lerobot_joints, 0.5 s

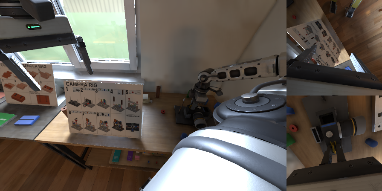R joints 51 112 -85 109 -86 56 136, 214 -541 100, -1 0 -100, -65 76 0, 16. L joints 118 5 -87 76 -63 102 -105, 402 -40 410, 0 0 -100, 0 100 0, 110. Torso joints 415. Base. Head -40 41. Camera 104 -54 536, 58 -48 -66, -64 -76 0
{"right_j1.pos": 50.5, "right_j2.pos": 112.3, "right_j3.pos": -84.6, "right_j4.pos": 109.1, "right_j5.pos": -86.0, "right_j6.pos": 56.1, "right_j7.pos": 135.8, "right_grip.pos": 14, "left_j1.pos": 118.5, "left_j2.pos": 4.6, "left_j3.pos": -86.7, "left_j4.pos": 75.9, "left_j5.pos": -63.4, "left_j6.pos": 101.6, "left_j7.pos": -105.0, "left_grip.pos": 100, "t1.pos": 415.2, "forward.pos": 0.0, "left.pos": 0.0, "turn_left.pos": 0.0, "pan.pos": -40.1, "tilt.pos": 41.2}

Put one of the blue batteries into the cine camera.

{"right_j1.pos": 54.6, "right_j2.pos": 118.2, "right_j3.pos": -84.6, "right_j4.pos": 103.2, "right_j5.pos": -81.6, "right_j6.pos": 59.8, "right_j7.pos": 111.3, "right_grip.pos": 28, "left_j1.pos": 118.4, "left_j2.pos": 4.5, "left_j3.pos": -86.7, "left_j4.pos": 75.9, "left_j5.pos": -63.4, "left_j6.pos": 101.6, "left_j7.pos": -104.9, "left_grip.pos": 100, "t1.pos": 415.6, "forward.pos": 0.0, "left.pos": 0.0, "turn_left.pos": 0.0, "pan.pos": -40.1, "tilt.pos": 41.2}
